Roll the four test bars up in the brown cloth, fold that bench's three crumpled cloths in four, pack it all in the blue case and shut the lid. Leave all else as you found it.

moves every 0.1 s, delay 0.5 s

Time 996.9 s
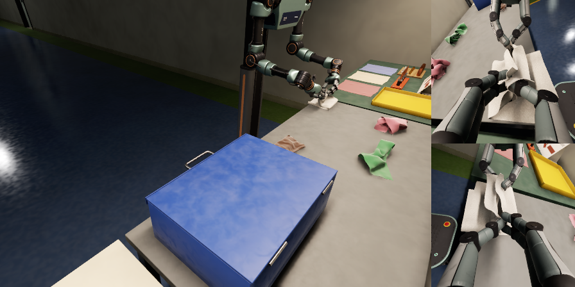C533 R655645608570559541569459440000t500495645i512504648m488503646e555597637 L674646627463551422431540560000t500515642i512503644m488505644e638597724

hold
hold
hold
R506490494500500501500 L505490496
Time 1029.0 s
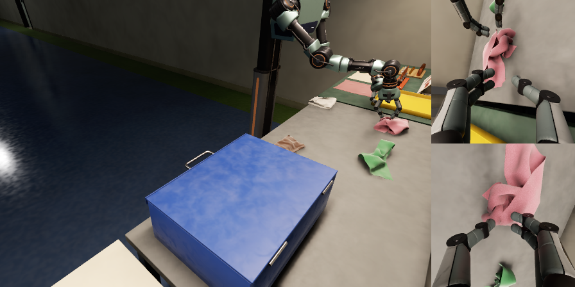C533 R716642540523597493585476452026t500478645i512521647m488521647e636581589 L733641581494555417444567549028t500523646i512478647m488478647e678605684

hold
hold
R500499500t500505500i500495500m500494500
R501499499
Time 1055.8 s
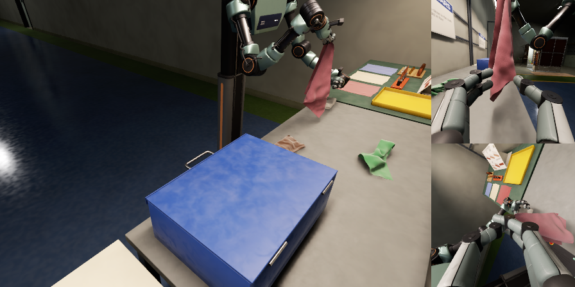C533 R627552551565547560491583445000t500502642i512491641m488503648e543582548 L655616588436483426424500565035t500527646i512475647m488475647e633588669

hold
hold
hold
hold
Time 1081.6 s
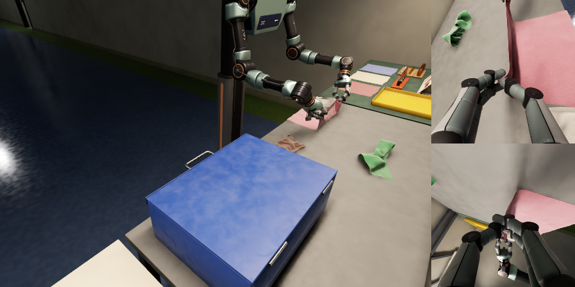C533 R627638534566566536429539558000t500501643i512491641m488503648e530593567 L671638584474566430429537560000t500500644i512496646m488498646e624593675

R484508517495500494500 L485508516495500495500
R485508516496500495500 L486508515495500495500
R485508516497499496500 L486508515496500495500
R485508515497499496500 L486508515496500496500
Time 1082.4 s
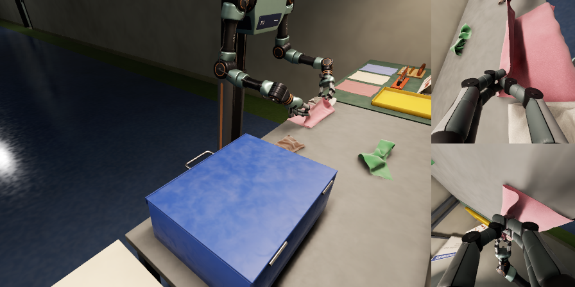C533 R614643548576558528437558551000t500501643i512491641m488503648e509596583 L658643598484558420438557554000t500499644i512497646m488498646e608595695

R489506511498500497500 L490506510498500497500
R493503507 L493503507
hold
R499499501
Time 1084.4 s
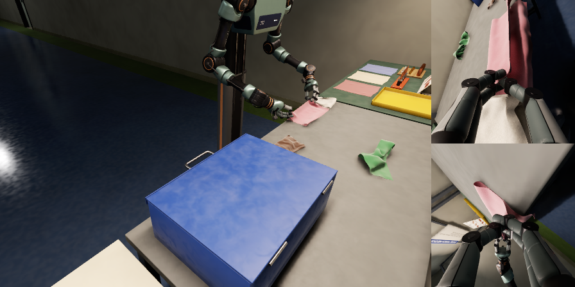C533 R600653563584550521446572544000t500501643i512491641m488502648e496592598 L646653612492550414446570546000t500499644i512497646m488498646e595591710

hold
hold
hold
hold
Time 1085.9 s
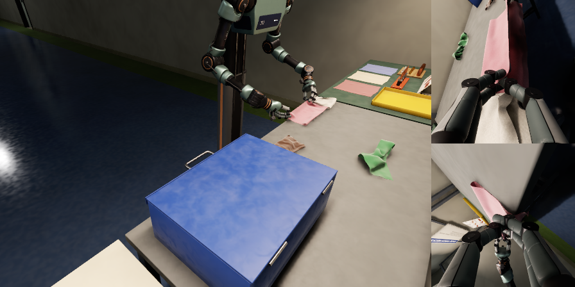C533 R599654564584550521446572544000t500500642i512492640m488503647e495592599 L644654614491550414447571547000t500500643i512497646m488498646e594591711

R499498501 Lt500497500m500502500
Rt500503500 L499499501
Rt500502500 L499499501
R499499500m500499500
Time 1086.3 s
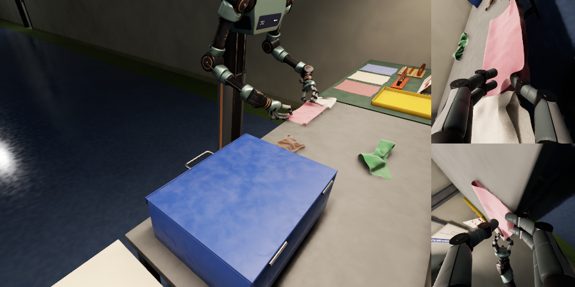C533 R599653565584550521446572544025t500477645i512516646m488521646e494591599 L644653614491550414447571547027t500523646i512479647m488479646e594590711

hold
hold
hold
hold
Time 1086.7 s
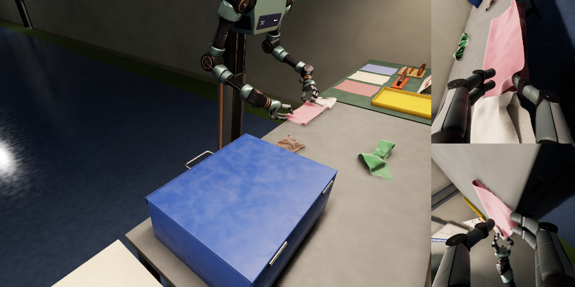C533 R598653565584550521446572544025t500478646i512520647m488521646e494591600 L644653614491550414447571547025t500521645i512479647m488480646e594590712

R495497500 L497497504
R490495500 L495495509
R487494500 L494494512
R487495501499500499500 L495494511
R489494500498499499500 L495495510
R491494500497497500500 L496494509500500501500
R493493499494495500500 L497494508501500502500
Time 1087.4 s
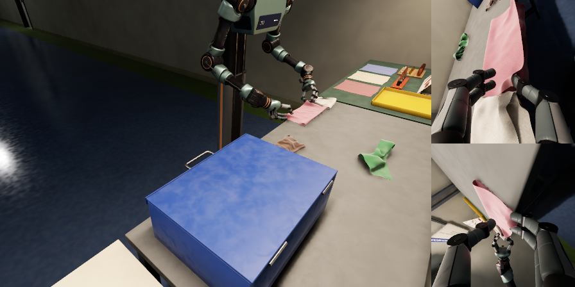C533 R597652565584550521446572544024t500479646i512520647m488520646e492590599 L643652615491550414447571547024t500521645i512480647m488480646e593589714

R496492499491492500500 L498493506502500502500
R498491499488490500500 L498492505502500502500
R500491499487489500500 L498491504502500503500
R500491500487489500500 L499492504503500503500
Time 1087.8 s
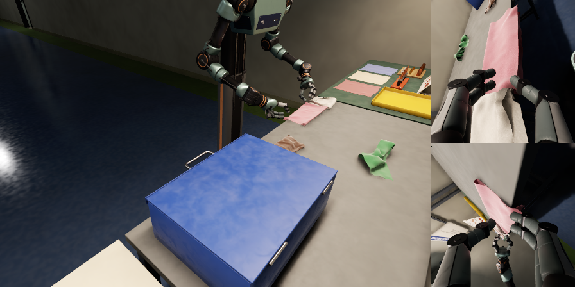C533 R592650565584550521446573542024t500479646i512520647m488520646e487588598 L641650620491550414447571547024t500521645i512480647m488480646e593587719

R500490500487489500500 L499492504503500503500
R500490499487489500500 L499492504502500503500
R500491499487489500500 L499492504502500503500
R500491499487488500500 L499492504503500503500
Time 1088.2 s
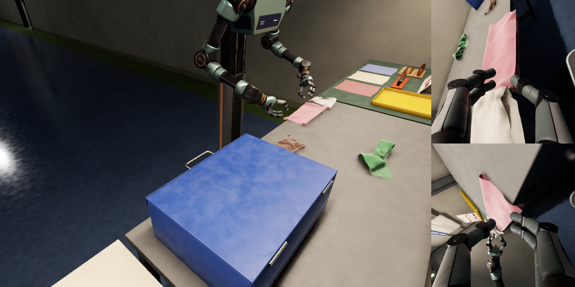C533 R591647565581553524442578524024t500479646i512520647m488520646e485588596 L640647622490552415444568548024t500521645i512480647m488480646e593585722

R500490500487488500500 L498491504503500503500
R500490499487489500500 L498491504502500503500
R499491500488490500500 L499492504502500503500
R499494500492493500500
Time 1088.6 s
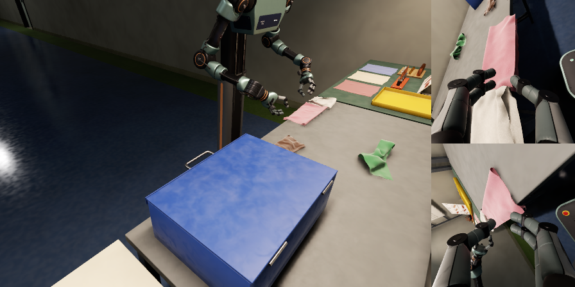C533 R591643564577558526440580500024t500479646i512520647m488520646e485588595 L640644624487555417441563551024t500521645i512480647m488480646e595583725

L499498501
hold
hold
hold
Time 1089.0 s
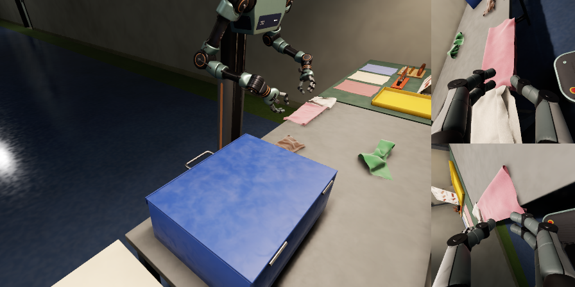C533 R591640564573563526442577475024t500479646i512520647m488520646e485588594 L639641626485557419439559553024t500521645i512480647m488480646e598581728

hold
L501500500
hold
hold
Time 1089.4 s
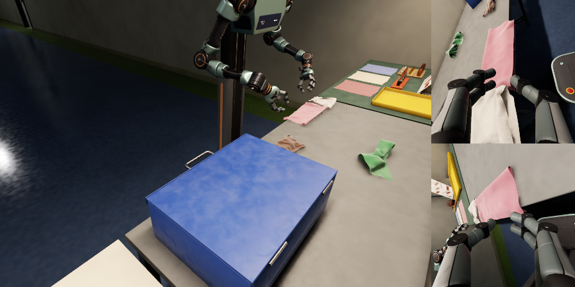C533 R591639564572564527443576469024t500479646i512520647m488520646e485588594 L639640626484558420438558553024t500521645i512480647m488480646e598580729

hold
B500499502
B499495507
B499489515
B498483523
B498478531
B497472539
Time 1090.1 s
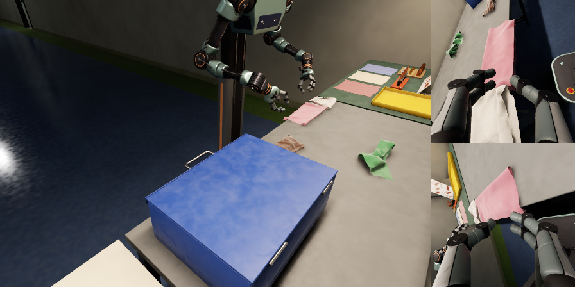C533 R591639564572564527443576469024t500479646i512520647m488520646e485588594 L639640626484558420438557553024t500521645i512480647m488480646e598580729

B497467547
B497463553
B497459559
B497454566
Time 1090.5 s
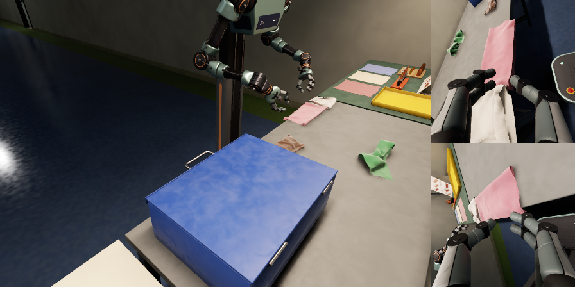C533 R591639563570565530445576466024t500479646i512520647m488520646e484588586 L637640628488558419435557550024t500521645i512480647m488480646e588580727

B497451570
B497448574
B496445578
B496443582
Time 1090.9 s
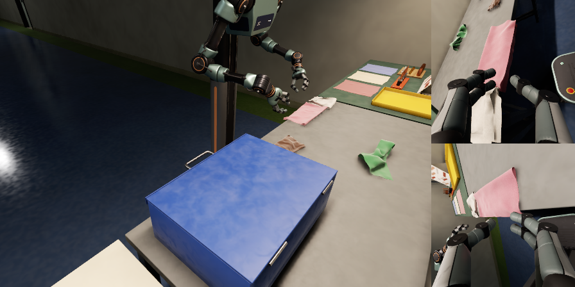C533 R592639560565565540450576458024t500479646i512520647m488520646e483588565 L628640630500558418429558540024t500521645i512480647m488480646e565580722

B497441584
B497441585
B497439587
B497439587
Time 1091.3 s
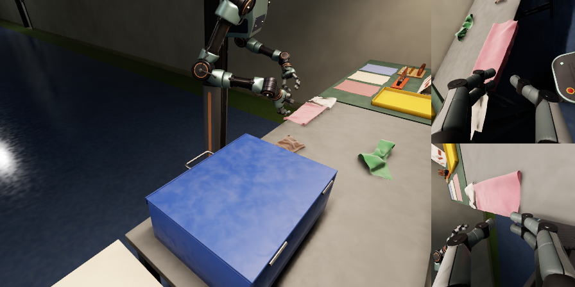C533 R595639555556564552460576449024t500479646i512520647m488520646e487588537 L616640632517558420422558525024t500521645i512480647m488480646e534580707

B497440586
B497442584
B497444580
B497445577
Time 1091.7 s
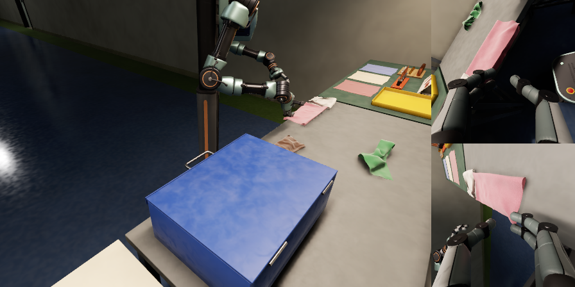C533 R599639551541564564474576441024t500479646i512520647m488520646e499588507 L601640630536558427418558505024t500521645i512480647m488480646e502580683

B497448574
B497453568
B497456563
B497461555
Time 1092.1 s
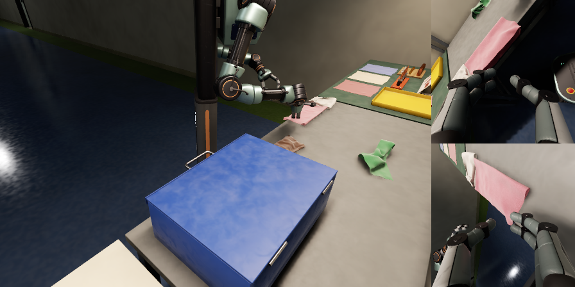C533 R605639548524564573489576436024t500479646i512520647m488520646e518588481 L587640625553558438420558485024t500521645i512480647m488480646e479580653

B497465551
B497471543
B497476535
B498481527
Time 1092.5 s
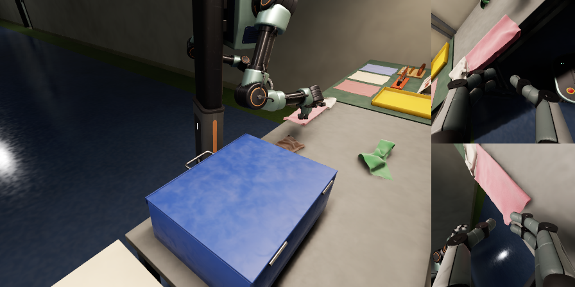C533 R610639546508564576503576435024t500479646i512520647m488520646e539588464 L576640618565558450425558468024t500521645i512480647m488480646e465580624

B499486520
B499492511
hold
hold
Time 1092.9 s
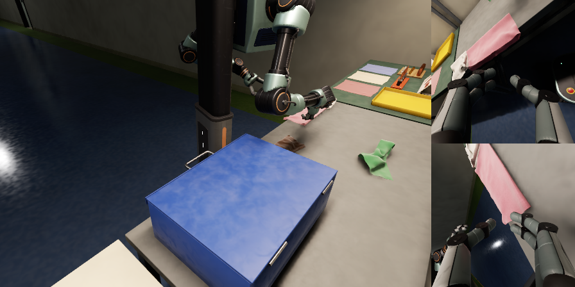C533 R614639546497564577512576436024t500479646i512520647m488520646e553588455 L570640612571558460430558458024t500521645i512480647m488480646e460580604

hold
hold
hold
hold
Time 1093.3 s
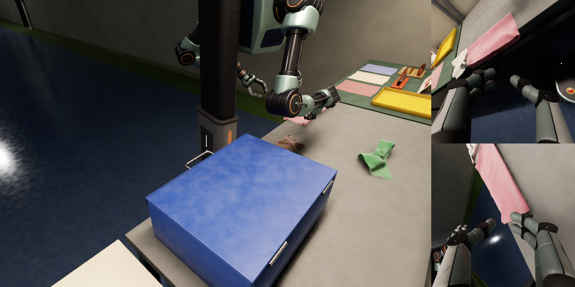C533 R615639546494564576515576437024t500479646i512520647m488520646e558588452 L569640609573558464432558455024t500521645i512480647m488480646e458580598

R501499500500494494500t500497500i500503500m500503500 L502501497501501498500t500507500i500493500m500493500
R501498500499489489500 L503502495502503496500t500516500i500485500m500485500
R501498501499486486500 L504503494502503495500
R501498501499486486500 L504503494502503495500m500490500
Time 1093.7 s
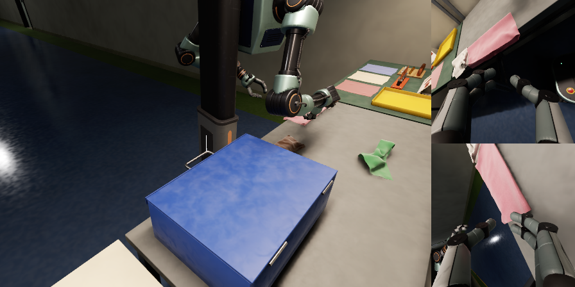C533 R615639546494564576515576437024t500479646i512520647m488520646e558588452 L568640610573558463432558455024t500521645i512480647m488480646e458580598

R501498500499486486500 L504503494502503496500
R501498500499486486500 L504503494503504496500
R501498500499486486500 L504503494502504496500
R501498501499487486500 L503503494502503495500
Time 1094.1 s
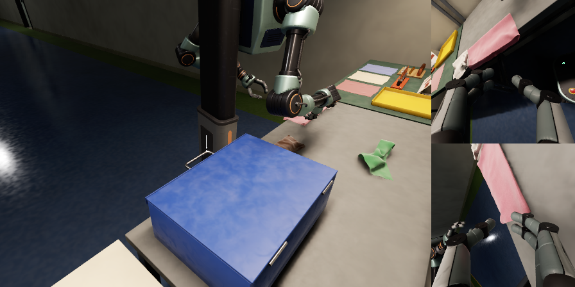C533 R615639546493566575529573438029t500476646i512522647m488522646e559588453 L569641609574556463433561458042t500530646i512471647m488471647e460582596

R501499501499486486500 L504503494502503495500
R501499501499486487500 L503504494503503495500
R501499500499485487500 L504503494503503496500
R501499500499485488500 L504503494502503496500
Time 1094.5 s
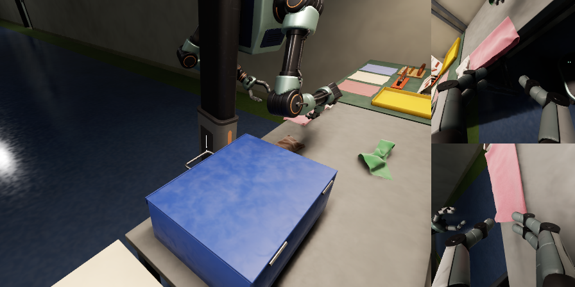C533 R616638547491568573555564446030t500476646i512523647m488523646e560589455 L571642606576552461435566463055t500537645i512465647m488465647e462584593

R501499500499485488500 L504503495502504496500
R501499500500486488500 L503503494502504495500
R501499501500485487500 L504503494502503495500
R501499501499485487500 L504503494502503495500
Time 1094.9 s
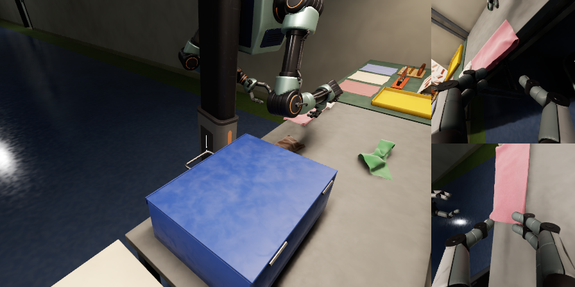C533 R616638547491571570576550459030t500476646i512523647m488523646e560590457 L573644604578548459438572468055t500537645i512465647m488465647e465586590

R501499501499485487500 L504503494502503496500
R500500500500485488500 L503503494502503496500
R501500500500485488500 L503503495503504496500
R501500500500485488500 L504503495503504495500
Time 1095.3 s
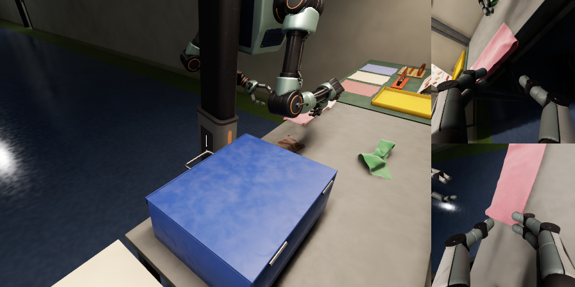C533 R617638547489573567591535477030t500476646i512523647m488523646e561591459 L574645601578544456442577473055t500537645i512465647m488465647e468587588

R501500501500484488500 L504503494502503495500
R501500501500484489500 L504503494502503496500
R501500500499484489500 L504503494502503496500
R501500500499485489500 L504503494502503495500
